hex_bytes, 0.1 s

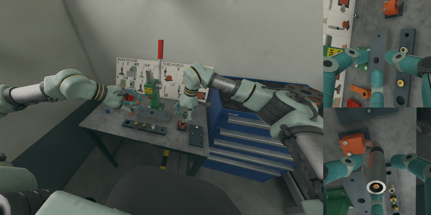R 126 425 399, -1 100 1, -83 0 -56, 44, tips 0 -30 146, 25 14 146, -27 15 146. L -115 327 389, 65 64 40, 30 26 -92, 25, tips 0 21 147, 18 -10 146, -18 -10 147. Base. Head 14 42. Camera 596, 0 67 74, 100 0 0

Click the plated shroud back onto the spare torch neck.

7FF8017E7800800800A7D8007E27FF8278158007E980D7F3800800800800800800D27800800800800800800800800800800800800800800
